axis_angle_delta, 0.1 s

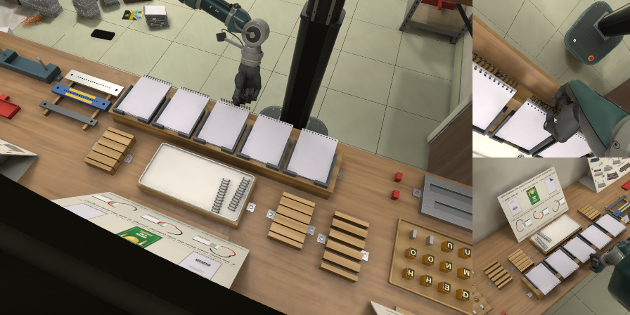R 366 -149 55, 91 4 -41, -41 1 -91, 2, tips 17 34 106, 18 57 108, 7 43 69, -10 40 61, -21 40 56. Base. Camera 935 83 817, -46 -18 -87, -38 93 1

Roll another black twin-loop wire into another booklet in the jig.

position: 0.0 0.0 0.4; rotation: 0.07 -1.00 0.00 3.6; gripper: 0.0; thumb: 0.1 0.2 -0.1; index: 0.1 -0.3 -0.2; middle: 0.0 0.0 -0.1; ring: 0.0 0.0 -0.1; little: 0.0 0.0 0.0
base: 0.0 0.0 0.0
